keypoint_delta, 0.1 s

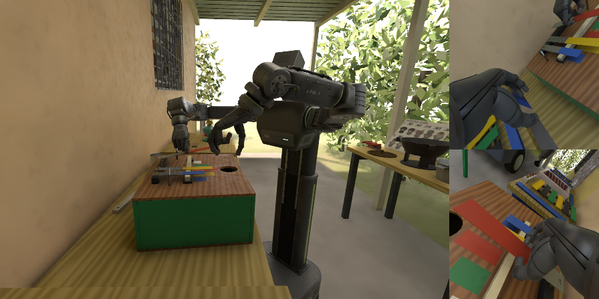R -141 231 822, 15 99 7, 11 5 -99, 15, tips 14 19 91, 15 57 92, 5 37 56, -8 35 50, -18 34 45. L 10 144 542, 0 100 1, 99 0 -15, 41, tips 13 -12 104, 20 -66 105, 6 -65 105, -8 -34 55, -18 -32 50. Base. Camera 1318, 0 25 97, 100 -2 0

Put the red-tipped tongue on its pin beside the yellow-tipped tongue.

R499510501501500483498498512t500503499i501495498m500500500r500499501l500500500 L500500501504499499495499500t500500500i500500500m499500501l500500500 B500500500
